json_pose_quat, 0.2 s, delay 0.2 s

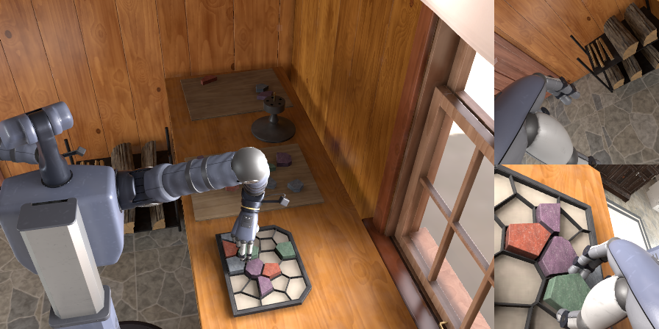R 34 -512 869, 1 3 -100, -90 43 0, 46, tips 16 15 124, 24 75 126, 6 76 126, -10 42 56, -22 42 51. L 411 83 946, 0 0 -100, -99 -15 0, 85, tips 15 3 125, 24 -97 125, 6 -97 126, -10 -40 66, -21 -39 59. Base. Camera -1027 -313 2143, 75 -14 -64, -18 -98 0
{"right": {"position": [0.034, -0.512, 0.869], "rotation": [0.012, -0.532, 0.847, 0.008], "gripper": 0.046, "thumb": [0.016, 0.015, 0.124], "index": [0.024, 0.075, 0.126], "middle": [0.006, 0.076, 0.126], "ring": [-0.010, 0.042, 0.056], "little": [-0.022, 0.042, 0.051]}, "left": {"position": [0.411, 0.083, 0.946], "rotation": [0.001, -0.757, 0.653, 0.002], "gripper": 0.085, "thumb": [0.015, 0.003, 0.125], "index": [0.024, -0.097, 0.125], "middle": [0.006, -0.097, 0.126], "ring": [-0.010, -0.040, 0.066], "little": [-0.021, -0.039, 0.059]}, "base": [0.000, 0.000, 0.000]}

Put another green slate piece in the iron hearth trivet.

{"right": {"position": [0.034, -0.512, 0.868], "gripper": 0.032, "thumb": [0.016, 0.016, 0.124], "index": [0.024, 0.074, 0.126], "middle": [0.006, 0.076, 0.125], "ring": [-0.011, 0.042, 0.056], "little": [-0.021, 0.041, 0.052]}, "left": {"position": [0.412, 0.084, 0.946]}, "base": [0.000, 0.000, -0.001]}
